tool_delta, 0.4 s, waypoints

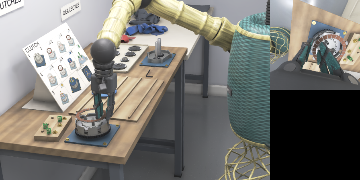R -133 698 1448, -5 100 1, -96 -5 28, 25. Base. Camera 793, -1 39 92, 100 3 0

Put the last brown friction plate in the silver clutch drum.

R500499522500499499476 B500500500
